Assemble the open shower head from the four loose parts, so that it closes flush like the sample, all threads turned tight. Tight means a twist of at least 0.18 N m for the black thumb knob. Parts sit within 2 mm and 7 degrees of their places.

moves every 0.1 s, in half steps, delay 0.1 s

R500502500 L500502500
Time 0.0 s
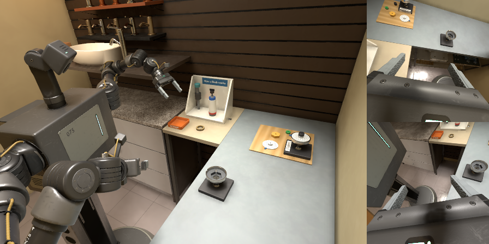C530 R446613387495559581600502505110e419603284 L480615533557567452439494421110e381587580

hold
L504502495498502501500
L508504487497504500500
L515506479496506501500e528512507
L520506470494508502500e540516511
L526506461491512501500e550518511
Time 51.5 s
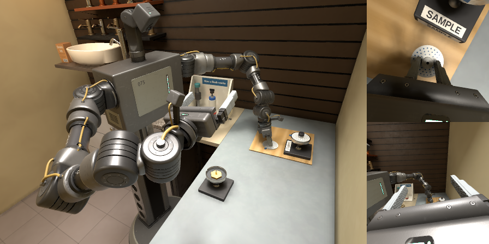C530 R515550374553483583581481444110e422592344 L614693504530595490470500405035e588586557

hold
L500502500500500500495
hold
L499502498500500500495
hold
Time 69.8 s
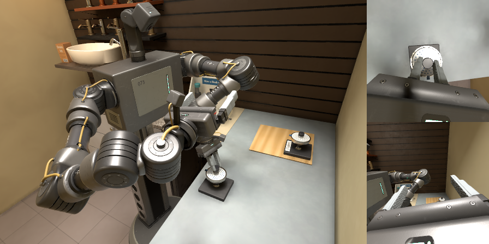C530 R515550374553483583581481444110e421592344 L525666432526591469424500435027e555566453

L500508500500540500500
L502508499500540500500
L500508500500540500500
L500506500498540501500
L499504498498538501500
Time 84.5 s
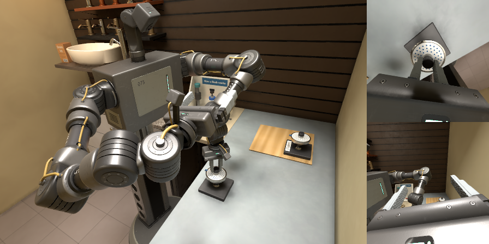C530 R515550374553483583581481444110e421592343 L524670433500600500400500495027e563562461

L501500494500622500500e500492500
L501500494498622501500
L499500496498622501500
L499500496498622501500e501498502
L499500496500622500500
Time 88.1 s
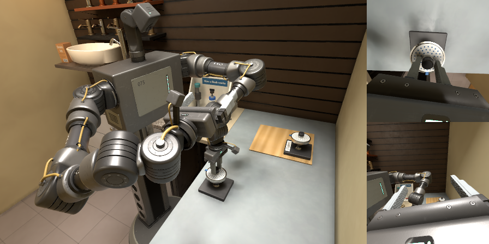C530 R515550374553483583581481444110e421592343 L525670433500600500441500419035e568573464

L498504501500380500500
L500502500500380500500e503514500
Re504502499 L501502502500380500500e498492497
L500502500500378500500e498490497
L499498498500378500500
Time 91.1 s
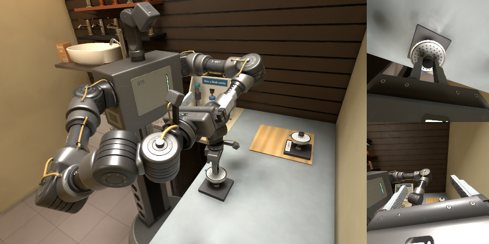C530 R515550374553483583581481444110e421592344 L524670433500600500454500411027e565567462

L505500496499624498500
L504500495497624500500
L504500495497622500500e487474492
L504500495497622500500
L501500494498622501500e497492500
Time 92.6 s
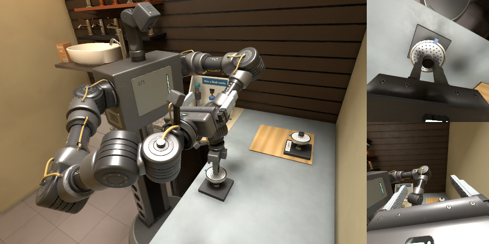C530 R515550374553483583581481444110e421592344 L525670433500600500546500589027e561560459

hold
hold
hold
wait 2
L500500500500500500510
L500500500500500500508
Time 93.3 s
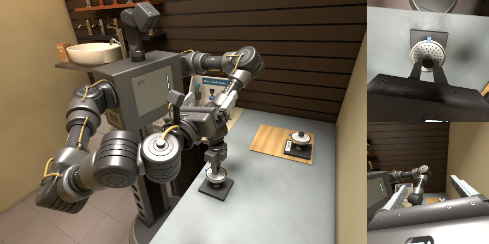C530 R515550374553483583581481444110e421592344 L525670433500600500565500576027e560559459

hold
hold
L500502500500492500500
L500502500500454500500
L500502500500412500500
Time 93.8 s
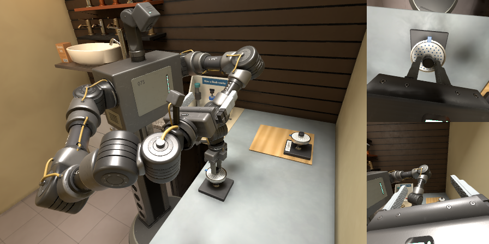C530 R515550374553483583581481444110e421592344 L525670433500600500564500577035e560558459

L498502501500386500500
L500502503500380500500
L501502502500378500500e510516507
L500502500500380500500
L499502498500378500500
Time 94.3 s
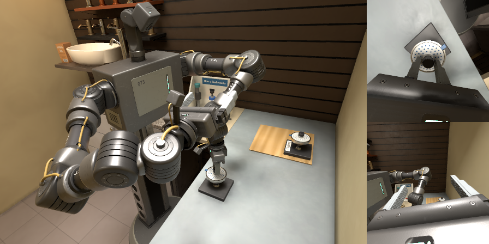C530 R515550374553483583581481444110e421592344 L525670433500600500490500599035e563563461

L500502500500378500500
L500502500500378500500
L501504502500380500500e508518507
L500502500499380498500
L500502500499380498500
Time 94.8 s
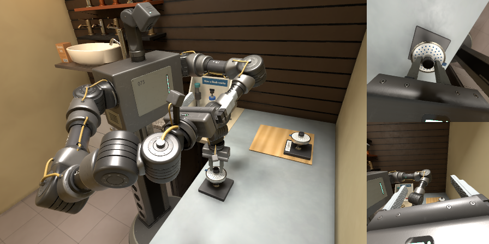C530 R515550374553483583581481444110e421592344 L525670432499600500409499541035e566568463

L500502500500378500500
Re501500502 L501502502500378500500e506514505
L498502501500380500500
L500502500500380500500
L500502500500380500500
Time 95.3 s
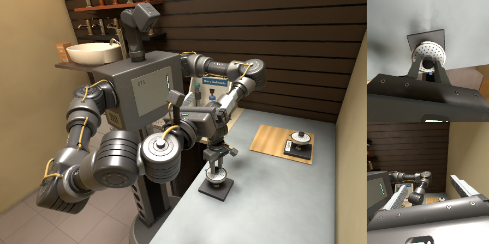C530 R515550374553483583581481444110e422592344 L525670433500600500426500433035e568573465

L500502500500380500500
L500502500500378500500e499498498
L500502500500378500500e496486495
L500502500500380500500
Re500502500 L498504501500380500500e500504500
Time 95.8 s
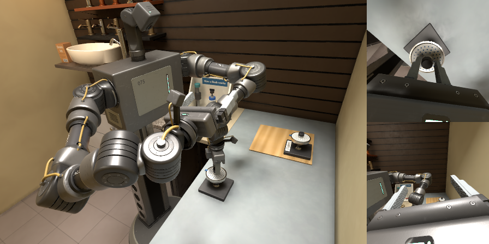C530 R515550374553483583581481444110e421592344 L525670432500600500510500400035e568575465

Re502498499 L501502502500378500500e498490497
L501502502500378500500
Re498500501 L500500500500378500500e501504502
L498502501500388500500
L500502500500426500500
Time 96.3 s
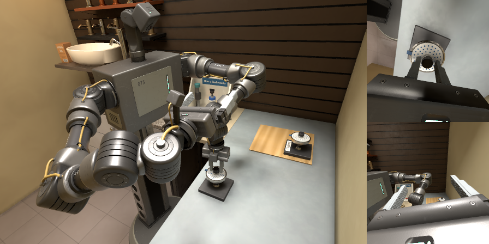C530 R515550374553483583581481444110e421592344 L525670433500600500595500468035e568576465

L500502500501468502500
L500502500
L498502501500500500493
hold
hold
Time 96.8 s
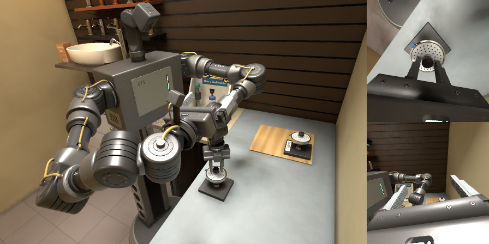C530 R515550374553483583581481444110e421592344 L525670433500600500600500501035e569577466

L502502499500500500493
hold
L503502500500500500493
L503502500500508500504
L503502500500546500500
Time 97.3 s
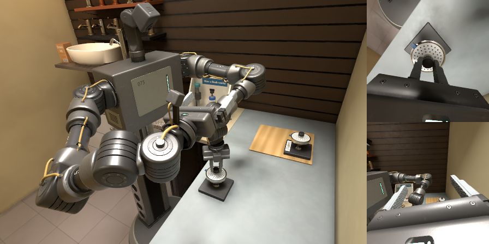C530 R515550374553483583581481444110e421592344 L524670433500600500600500501027e568577465

Re500498500 L502502499500590500500e496480495
L503502500500616500500
L503502500500622500500
L503502500500624500500
L503502500500624500500e492472493
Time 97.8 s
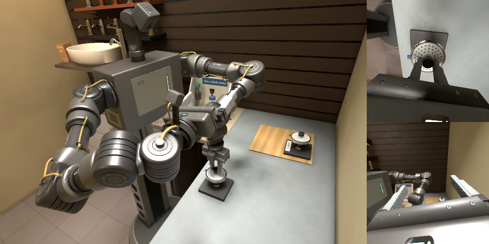C530 R515550374553483583581481444110e421592344 L524670433500600500577500436027e568574464

L504502499500624500500
L504502499500620500500
L503502498500620500500
L503502498500624500500
L503502498500624500500e489472491
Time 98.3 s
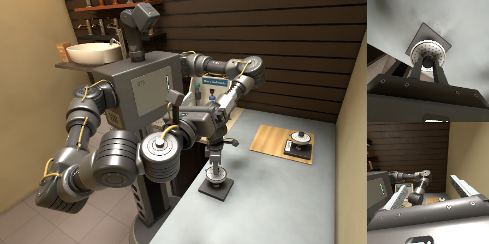C530 R515550374553483583581481444110e421592344 L524670433500600500473500404027e566569463

L503502498500624500500
L505502496499622498500
L504500495499622498500
L502500496499624498500
L502500496499624498500e486474491
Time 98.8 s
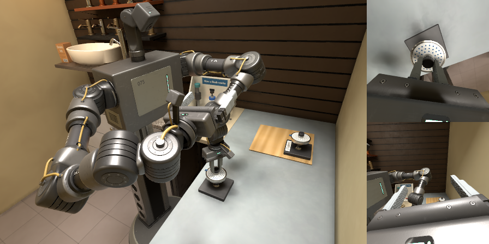C530 R515550374553483583581481444110e421592344 L524670433500600500403500475027e564564462

L502500496500622500500
L502500496500622500500
L501500494498624501500e497494500
L499500496498622501500
L499500496498622501500e497494500
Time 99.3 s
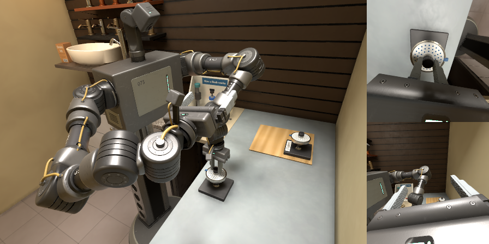C530 R515550374553483583581481444110e421592344 L525670433500600500430500571027e562560460

L499500496498624501500e501502502
L499500496500624500500
L500500497500622500500
L499500498500622500500
L499500498500614500500
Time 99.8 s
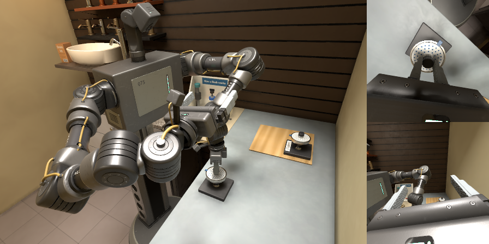C530 R515550374553483583581481444110e421592344 L525670433500600500526500596027e561560460

L499500498500576500500
L499500498500534500500
hold
hold
hold
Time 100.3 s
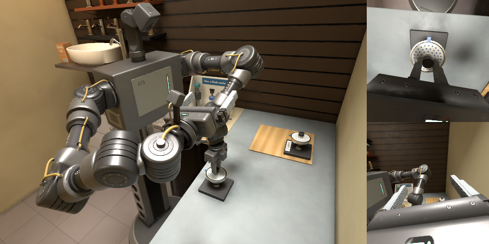C530 R515550374553483583581481444110e421592344 L525670433500600500566500576027e559558459

L500500500500498500510
L500500500500498500508
hold
hold
L500502500500476500500
L500502500500432500500
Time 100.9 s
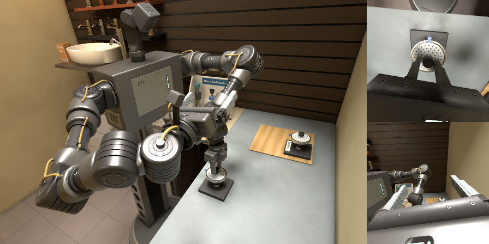C530 R515550374553483583581481444110e421592344 L525670433500600500565500576035e560557459

L500502500500396500500
L501502502500384500500e514516509
L501502502500382500500
L498502501500380500500
L498502501500380500500e509518506
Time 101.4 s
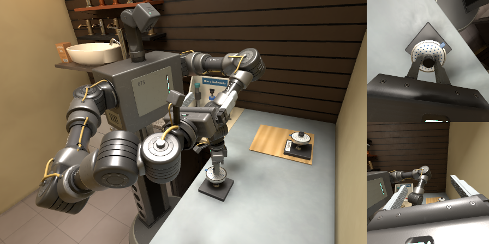C530 R515550374553483583581481444110e421592344 L525670433500600500491500600035e562561460

L500502500500382500500
L500502500500380500500
L500504500500380500500
L500502500500380500500e506516505
L500502500500380500500
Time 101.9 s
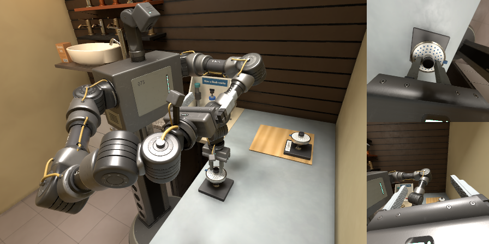C530 R515550374553483583581481444110e421592344 L525670433500600500410500543035e565567462

L500502500499382498500
L500504500500380500500
Re498500501 L500502500500380500500e506516505
L501502502500380500500
L498502501500380500500
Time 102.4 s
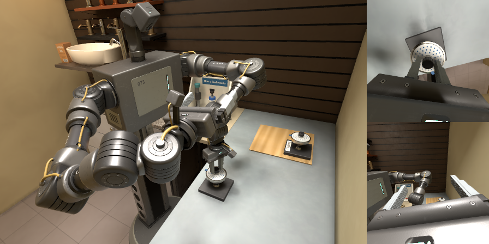C530 R515550374553483583581481444110e421592344 L525670432500600500417500444035e567572464

L500502500500382500500
L500502500500382500500e503512500
L500502500500380500500
L501502502502404499500
L501502502500448500500
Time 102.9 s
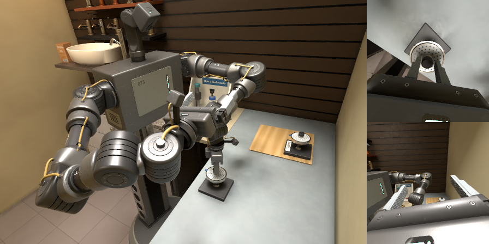C530 R515550374553483583581481444110e421592344 L525670432500600500504500400035e568576465

L500502500500484500500
hold
L498502501500500500493
hold
hold
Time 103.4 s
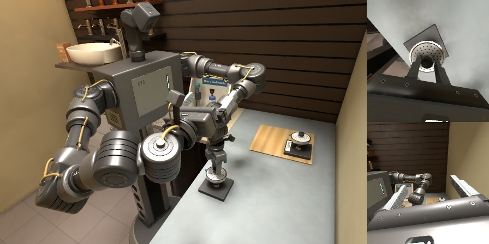C530 R515550374553483583581481444110e421592344 L525670433500600500528500404035e569577466

L500502497500502500493
hold
hold
L500502497500522500500
L500502497500562500493
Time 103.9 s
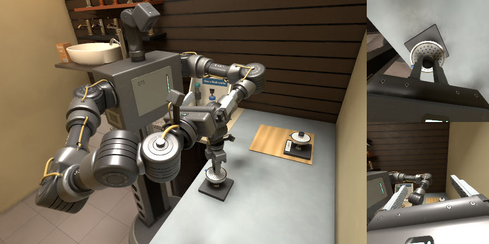C530 R515550374553483583581481444110e421592344 L525670433500600500527500404027e569577466

L500502497500594500504
L500502497500606500500e495478494
L500502497500608500500
L500502497500610500500
L500502497500608500500
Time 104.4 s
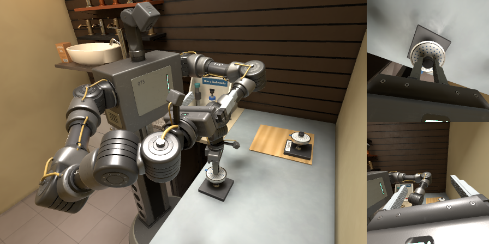C530 R515550374553483583581481444110e421592344 L524670433500600500457500410027e568574465

L502502499500608500500
L502502499500610500500e492476493
L502502499500610500500
L502502499500610500500
L502502499500610500500
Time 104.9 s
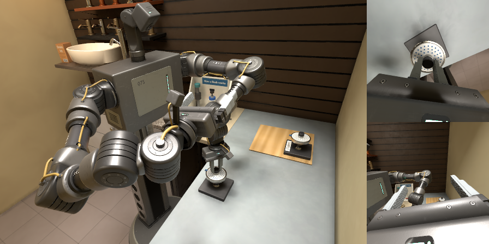C530 R515550374553483583581481444110e421592344 L524670433500600500402500481027e566569463

L502502499500608500500
L502500499500608500500e490476493
L502500499500608500500
L502500499500608500500
L502500499500606500500
